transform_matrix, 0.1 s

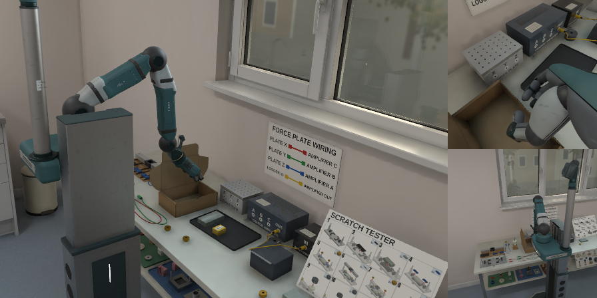R 14 -487 171, 51 -39 -77, -84 -41 -35, 11, tips 17 28 106, 18 66 107, 6 44 74. Base. Camera -1489 569 1012, 72 -59 -36, -62 -79 6
matrix: 0.179 -0.839 0.513 0.014 -0.824 -0.413 -0.388 -0.487 0.538 -0.353 -0.765 0.171; gripper: 0.011; thumb: 0.017 0.028 0.106; index: 0.018 0.066 0.107; middle: 0.006 0.044 0.074
base: 0.000 0.000 0.000

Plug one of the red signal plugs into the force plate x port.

matrix: 0.283 -0.812 0.510 0.026 -0.807 -0.489 -0.330 -0.481 0.518 -0.318 -0.794 0.199; middle: 0.007 0.044 0.074
